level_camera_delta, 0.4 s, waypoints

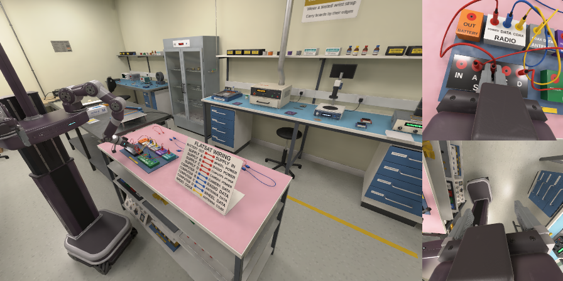R -839 349 626, 0 100 0, -34 0 -94, 94. L -676 719 1273, 48 70 53, 74 1 -67, 11. Base. Camera 773, -2 47 88, 100 3 0

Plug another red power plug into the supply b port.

R499500499500500500500 L499509499499500501489 B500500500
